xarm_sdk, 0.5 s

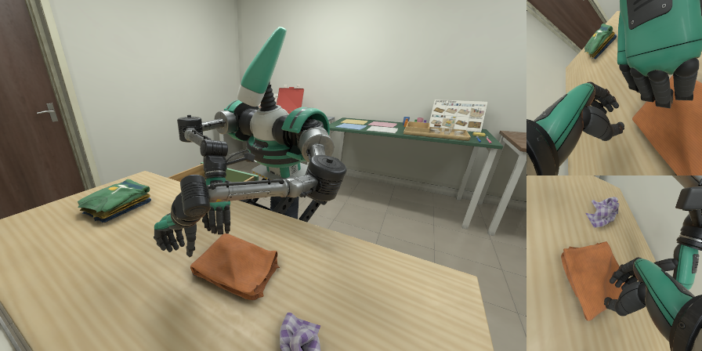R 462 249 887, -5 -6 -100, 51 86 -8, 30, tips 15 25 125, 21 69 126, 4 69 126, -13 70 122, -28 71 109. L 590 263 881, 0 -3 -100, -15 99 -3, 30, tips 15 -24 124, 21 -69 125, 4 -69 125, -13 -70 122, -27 -71 109. Base. Camera 755 780 1286, -59 -71 -38, -77 64 -1
right.set_servo_cartesian([461.7, 249.0, 887.0, -175.6, -0.4, 149.3])
right.set_gripper_position(263)
right.move_thumb(14.8, 24.6, 124.6)
right.move_index(21.0, 69.5, 125.5)
right.move_middle(3.7, 69.3, 125.7)
right.move_ring(-12.6, 69.7, 121.9)
right.move_little(-27.6, 71.3, 109.5)
left.set_servo_cartesian([590.3, 262.8, 880.7, -178.4, -0.4, -171.4])
left.set_gripper_position(267)
left.move_thumb(14.6, -24.1, 124.5)
left.move_index(20.9, -69.1, 125.4)
left.move_middle(4.1, -69.4, 125.3)
left.move_ring(-12.7, -69.7, 121.6)
left.move_little(-27.1, -71.3, 109.4)
base.move(0.0, 0.0, 0.0)

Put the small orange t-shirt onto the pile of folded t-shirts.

right.set_servo_cartesian([456.5, 241.9, 888.7, -176.4, -0.4, 131.2])
right.set_gripper_position(265)
right.move_thumb(14.9, 24.4, 124.6)
right.move_ring(-12.5, 69.7, 121.9)
right.move_little(-27.6, 71.5, 109.5)
left.set_servo_cartesian([591.1, 261.3, 881.1, -181.5, 0.0, -173.6])
left.set_gripper_position(268)
left.move_thumb(14.7, -24.0, 124.5)
left.move_middle(4.2, -69.5, 125.2)
left.move_little(-27.1, -71.5, 109.4)
